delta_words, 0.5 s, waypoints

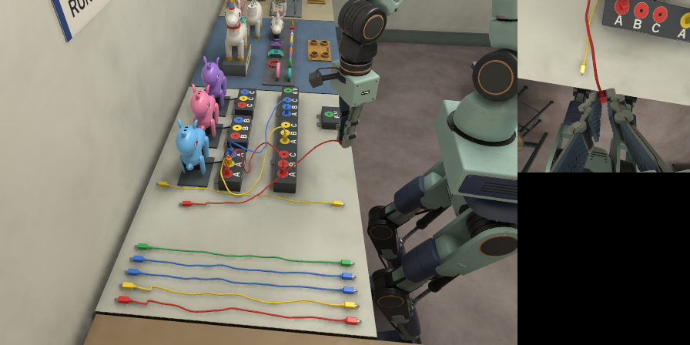R 211 560 696, 6 100 2, -35 1 94, 11. Base. Camera 749, 0 70 72, 100 -1 0

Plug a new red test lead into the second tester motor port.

R left 86 up 3 away 55 tipnear 14 ccw 24 tipleft 21 close 11 B500500500
